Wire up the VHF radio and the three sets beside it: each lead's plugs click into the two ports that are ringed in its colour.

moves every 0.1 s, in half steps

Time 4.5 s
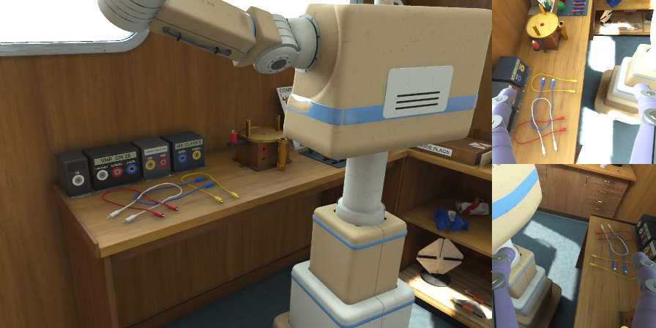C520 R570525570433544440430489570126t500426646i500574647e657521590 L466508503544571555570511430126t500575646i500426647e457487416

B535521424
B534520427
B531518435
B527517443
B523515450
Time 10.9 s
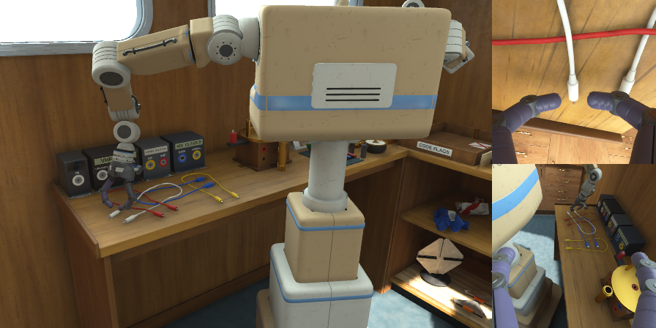C520 R578525583418544464455489589126t500426646i500574647e668521574 L404633512485594469590499456025t500521630i500479631e417525500

L501520497
L501512497
L501506497
hold
hold
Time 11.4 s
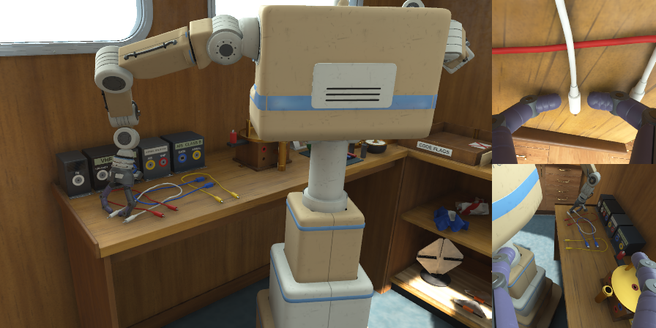C520 R578525583418544464455489589126t500426646i500574647e668521574 L404637512485594469590500456025t500521630i500479631e418528501

hold
L502500499
hold
L504500499
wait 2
Lt500495500i500505500
hold
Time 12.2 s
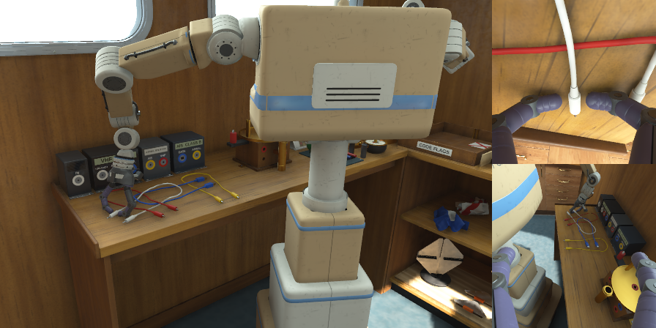C520 R578525583418544464455489589126t500426646i500574647e668521574 L404638512485594469590500456020t500518630i500482630e418528501

hold
Lt500498501i500504501
Lt500498501i500504501
Lt500498501i500504501
Lt500497500i500505500
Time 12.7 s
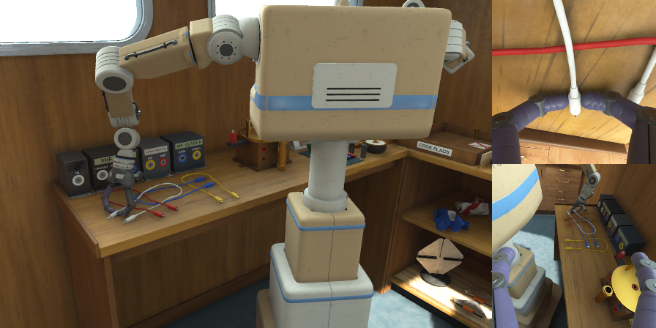C520 R578525583418544464455489589126t500426646i500574647e668521574 L404638512485594469590500456010t500514630i500488630e418528501

Lt500497500i500505500
Lt500498498i500505497
Lt500490493i500517488
Lt500482487i500527478
Lt500485490i500523483
Lt500487493i500520488
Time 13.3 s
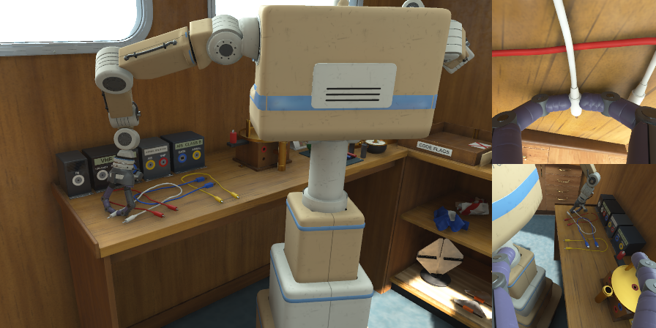C520 R578525583418544464455489589126t500426646i500574647e668521574 L404638512485594469590500456006t500512628i500490629e418528501

Lt500491495i500515492
hold
Lt500491495
hold
L501496497
L501492497
L501480497
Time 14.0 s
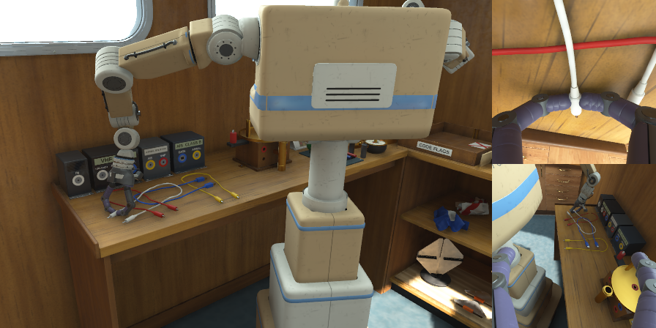C520 R578525583418544464455489589126t500426646i500574647e668521574 L404637512485594469590500456006t500513629i500490630e418528501

L501464497
L502450499500502500500
L498440501500506500500
L494442502500512500500
L490452501500520500500
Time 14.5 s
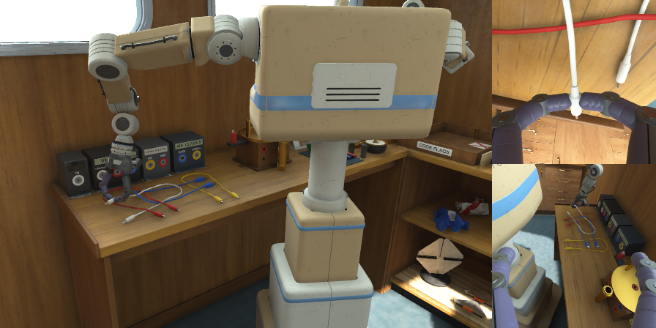C520 R578525583418544464455489589126t500426646i500574647e668521574 L403625512483594470587500451006t500513629i500490630e416519498

L486464503500528500500t500490494i500516490
L483476506500534500500t500488492i500519487
L479482507500538500500t500485491i500522484
L481486506500538500500t500489493i500518488
L481486506500538500500t500491495i500515491
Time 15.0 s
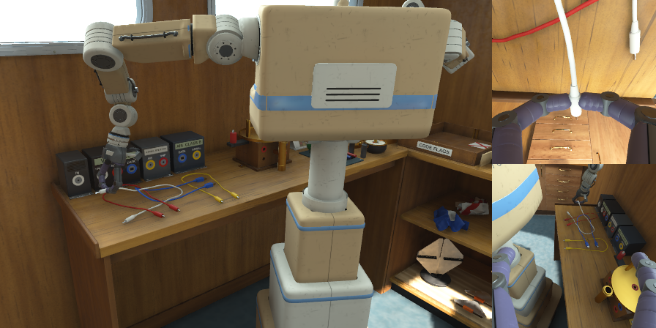C520 R578525583418544464455489589126t500426646i500574647e668521574 L397619514475594477568500427005t500512629i500490630e415513495

L482486508500538500500
L482486508502538499500
L484486509502538499500
L486486509501538502500
L487486511501538502500
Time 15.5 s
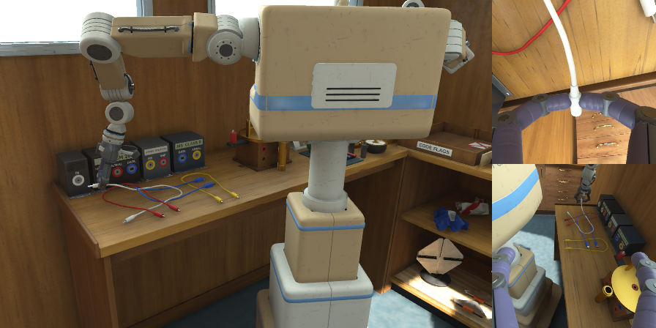C520 R578525583418544464455489589126t500426646i500574647e668521574 L392616518469594487538500407005t500512629i500490630e415508492

L487486511500538500500
L487488511500536500500
L487488511502536499500
L489488510502538499500e501490485
L489488510500540500500e503488484
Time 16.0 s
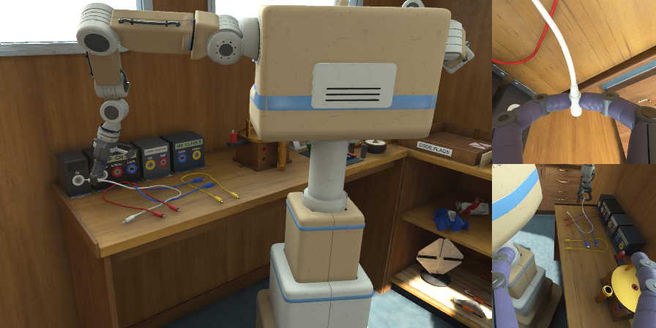C520 R578525583418544464455489589126t500426646i500574647e668521574 L388614521466594499504500400005t500512629i500490630e416503489

L489488512500540500500
L491490509500538500500
L491492509502538499500
L491492511502538499500
L492492509501538502500
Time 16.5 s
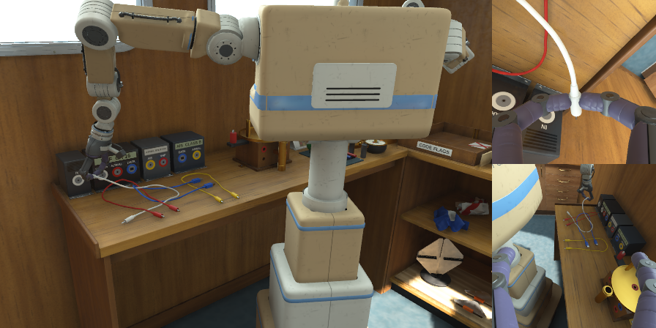C520 R578525583418544464455489589126t500426646i500574647e668521574 L385612525469594511467500405005t500512629i500490630e416500486

L492496507501538502500
L492498507502538499500
L489500506500538500500
L489502506500538500500
L487510506500536500500
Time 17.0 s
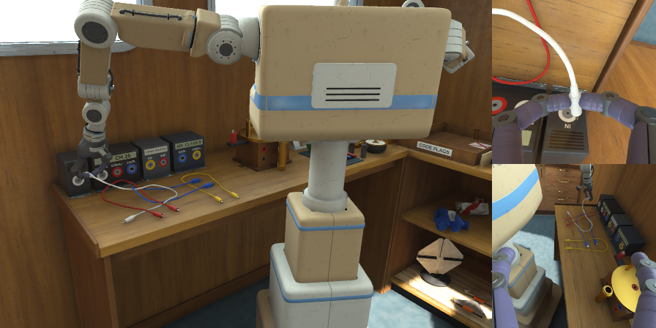C520 R578525583418544464455489589126t500426646i500574647e668521574 L382613528474594522436500423005t500512629i500490630e416499486

L481516506500534500500
L476524510500528500500
L473530515502520499500
L475532521503512501500
L479530524501504502500t500490494i500516490
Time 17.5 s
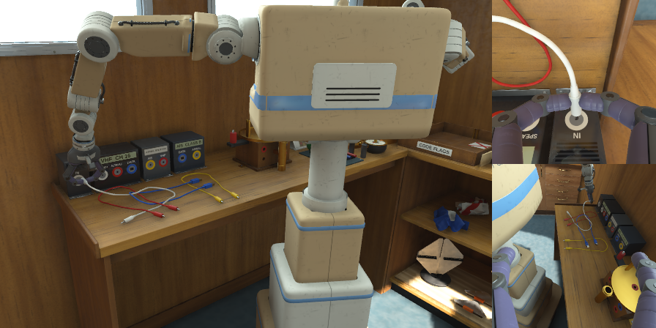C520 R578525583418544464455489589126t500426646i500574647e668521574 L375621532480594528421501439005t500512629i500490630e415509490

L484524522t500491495i500515491
L491512516
L496504506
hold
hold
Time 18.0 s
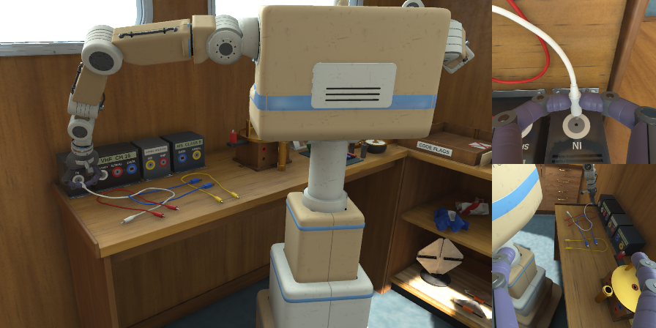C520 R578525583418544464455489589126t500426646i500574647e668521574 L372625536480594527420501439005t500512629i500490630e415515493

L502496499
hold
L501496502
L497496505
L494498508500502500500
L490500514500504500500
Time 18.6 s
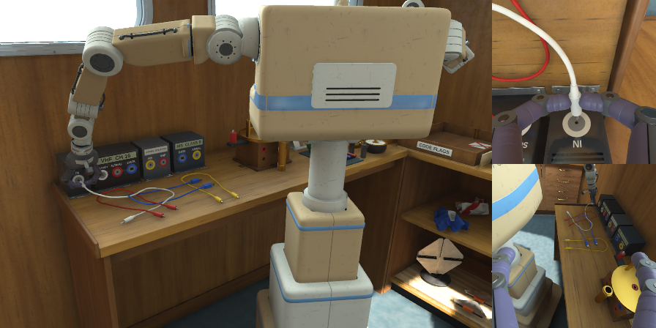C520 R578525583418544464455489589126t500426646i500574647e668521574 L371625537480594528420500440005t500512629i500490630e416516494

L491500516
L490498514
L493498511
L494496508
L496496506
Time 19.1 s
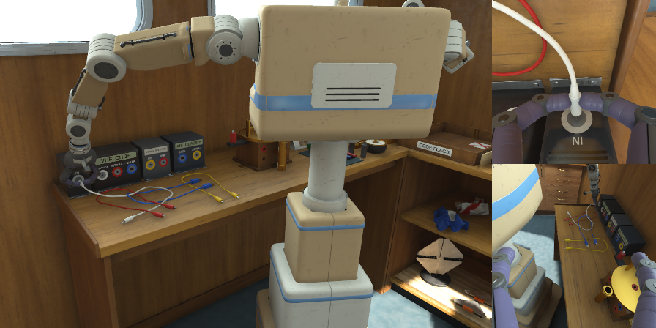C520 R578525583418544464455489589126t500426646i500574647e668521574 L369626541480594528419501441005t500512629i500490630e416520497

L496496506t500490494i500516490
L494494508t500488492i500519486
L493494511t500486491i500522484
L494496508t500484489i500525481
L493494511t500482487i500527478
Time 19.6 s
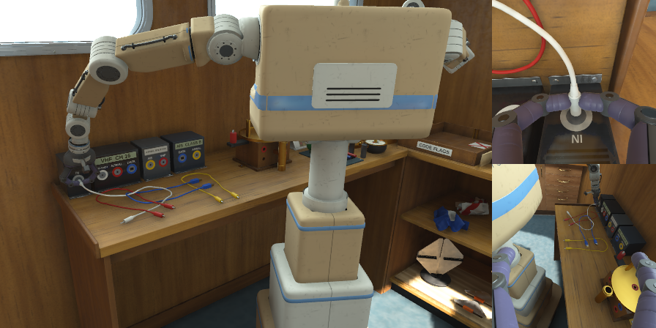C520 R578525583418544464455489589126t500426646i500574647e668521574 L368626542481594527420501441005t500512629i500490630e416522498

L492494513t500481486i500530475
L490494514
L489494516
L491494516
L491494516
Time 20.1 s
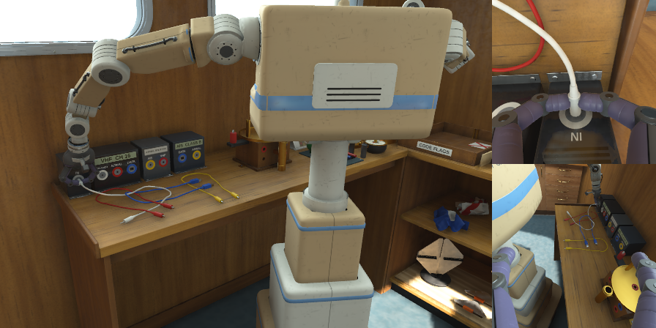C520 R578525583418544464455489589126t500426646i500574647e667521574 L367626543481594527420500441005t500512628i500490629e417524500

L489494516
hold
hold
L494494513t500485490i500524482
L497494509t500495497i500510495
